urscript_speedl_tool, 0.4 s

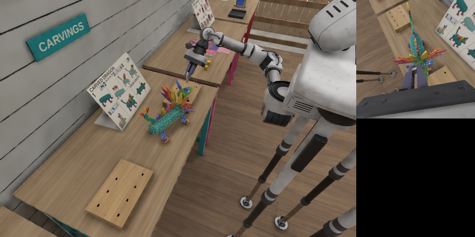R 61 628 919, -41 79 -46, -76 -1 65, 8. Base. Camera 933, 1 72 69, 100 -2 0

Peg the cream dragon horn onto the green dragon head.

speedl(in_tool([-0.057, -0.039, 0.037, 0.00, 0.01, 0.02]), a=5)
rq_move(255)
set_base([0.000, 0.000, 0.000])
